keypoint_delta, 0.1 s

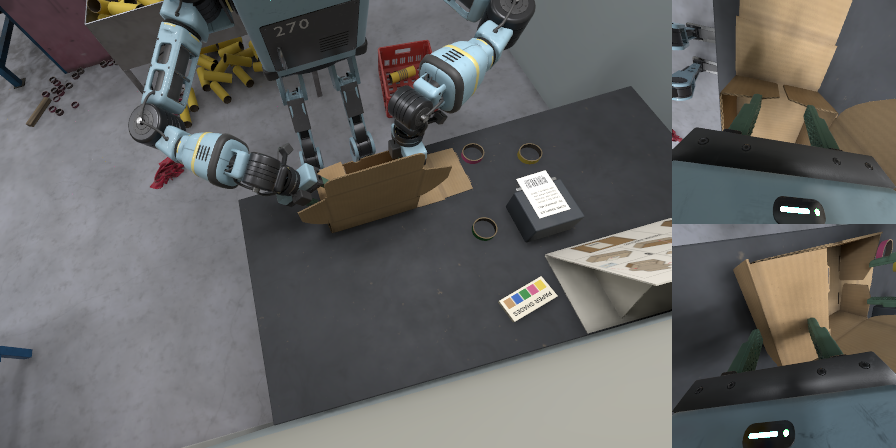R -130 809 455, 53 84 15, 81 -55 22, 64. L 84 806 516, 2 100 -8, 27 -8 -96, 60. Base. Camera 1692, -11 90 42, 99 12 0

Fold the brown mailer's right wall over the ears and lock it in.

R523495504461508490480525495 L501514499500500505501500496 B500500500
